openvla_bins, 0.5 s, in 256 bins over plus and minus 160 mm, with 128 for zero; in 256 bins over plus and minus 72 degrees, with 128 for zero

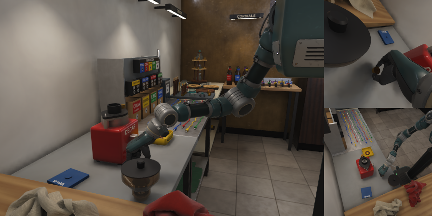R -88 220 840, 0 97 24, -99 3 -11, 9, tips 15 28 124, 16 62 125, 7 44 64, -10 41 57, -21 40 52. Base. Camera 1167, -1 -97 -25

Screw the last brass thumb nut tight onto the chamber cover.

106 45 124 128 120 126 0 128 128 128 128 128 128 128 129 128 128 129 127 128 129 127 128 128 128
